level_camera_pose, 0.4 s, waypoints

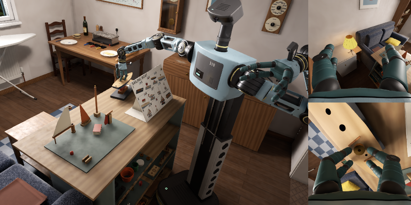R -198 782 1562, -3 100 -3, 52 0 -85, 33, tips 18 -25 131, 19 25 131, -19 25 131, -19 -25 131. L 349 278 592, -87 33 -38, -41 -2 91, 112, tips 19 66 131, 19 -66 131, -19 -66 131, -19 66 131. Base. Camera 924, 5 54 84, 100 -8 0
R451696640497600497552500415033t500500500i500500500m500500500r500500500 L587570398413533462459498591112t500500500i500500500m500500500r500500500 B500500500

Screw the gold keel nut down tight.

R454695639500600491599499490034i500501500r500500499 L587570398413533462459497591112
